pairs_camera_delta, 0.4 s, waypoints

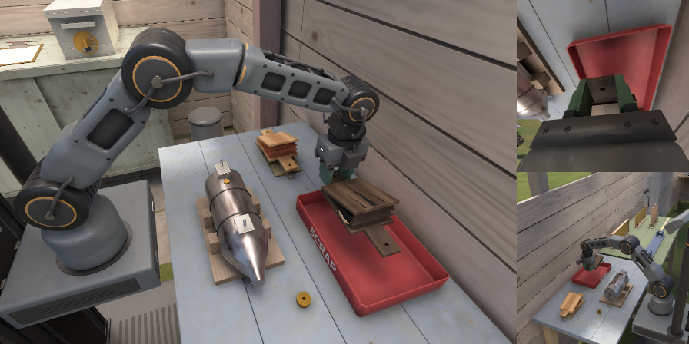R 176 7 650, 0 75 67, 95 -20 23, 38. Camera 564, -1 -77 -64

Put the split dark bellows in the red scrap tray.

position x=+16 y=+33 z=+24 rotation rx=-0.3 ry=+0.4 rz=-0.3 grip=-38
